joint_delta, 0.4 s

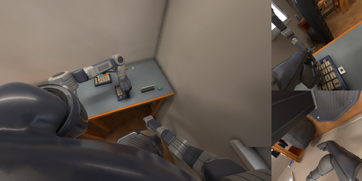R joints -29 20 -38 24 28 -109 8, 108 -149 656, -73 -62 27, -19 -19 -96, 96, tips 15 -12 123, 21 106 124, 4 106 125, -13 107 122, -28 104 102. L joints 52 62 -91 77 97 -97 -113, 391 220 837, 0 0 -100, 76 65 0, 8, tips 18 -30 107, 18 -63 107, 7 -44 71, -10 -40 62, -22 -41 55. Torso joints 592. Base. Camera 96 24 1438, 49 18 -86, 34 -94 0

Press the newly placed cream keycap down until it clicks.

L501499499498500500497493t500495500i500504501m500500502r500499503l501502504 B500500500
